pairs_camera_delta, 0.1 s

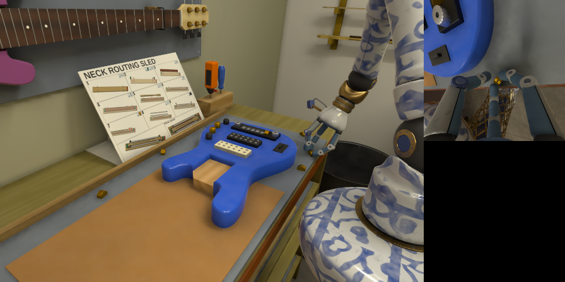R 319 24 903, -48 82 32, 86 36 36, 18, tips 0 -15 147, 16 8 147, -16 9 148. Base. Camera 459, 3 -89 -45

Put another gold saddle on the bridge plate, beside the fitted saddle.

position x=+0 y=+0 z=+0 grip=-13 thumb thumb_x=+0 thumb_y=+6 thumb_z=-3 index index_x=-10 index_y=-5 index_z=-5 middle middle_x=+10 middle_y=-5 middle_z=-5 | base forward=+0 left=+0 turn_left=+0.0
